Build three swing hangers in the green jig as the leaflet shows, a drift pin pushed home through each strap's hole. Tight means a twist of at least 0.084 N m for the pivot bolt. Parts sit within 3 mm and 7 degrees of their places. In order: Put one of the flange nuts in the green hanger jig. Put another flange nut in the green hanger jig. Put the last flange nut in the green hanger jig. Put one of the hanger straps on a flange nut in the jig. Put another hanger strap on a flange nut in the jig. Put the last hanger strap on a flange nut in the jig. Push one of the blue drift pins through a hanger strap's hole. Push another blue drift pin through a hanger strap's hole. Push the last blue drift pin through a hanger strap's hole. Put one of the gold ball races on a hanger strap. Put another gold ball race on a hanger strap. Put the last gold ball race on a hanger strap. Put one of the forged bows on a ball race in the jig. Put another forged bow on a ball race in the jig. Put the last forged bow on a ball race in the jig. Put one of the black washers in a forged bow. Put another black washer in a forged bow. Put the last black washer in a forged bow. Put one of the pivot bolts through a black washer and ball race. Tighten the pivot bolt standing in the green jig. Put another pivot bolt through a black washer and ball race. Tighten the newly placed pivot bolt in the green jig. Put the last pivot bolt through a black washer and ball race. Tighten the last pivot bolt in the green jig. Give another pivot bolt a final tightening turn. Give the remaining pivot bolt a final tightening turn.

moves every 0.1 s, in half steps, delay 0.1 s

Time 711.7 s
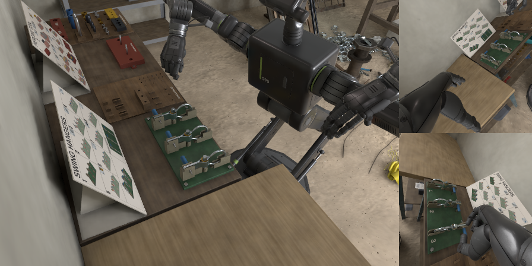C545 R487669492500600500477500403012t517528606i518566608m506543574r490540566l478539559e482638592 L597637398500600500598500521096t515512623i521394624m504394625r487393622l472396602e666651399

hold
hold
hold
hold
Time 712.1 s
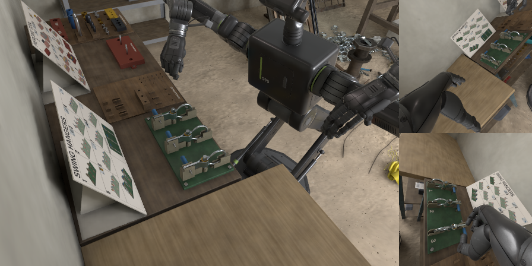C545 R487669492500600500477500403012t517528606i518566608m506543574r490540566l478539559e482638592 L597637398500600500598500521096t515512623i521394624m504394625r487393622l472396602e666651399

hold
hold
hold
hold
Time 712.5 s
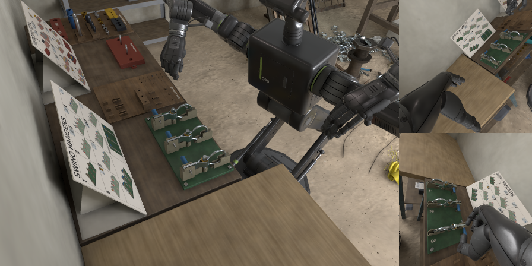C545 R487669492500600500477500403012t517528606i518566608m506543574r490540566l478539559e482638592 L597637398500600500598500521096t515512623i521394624m504394625r487393622l472396602e666651399

done
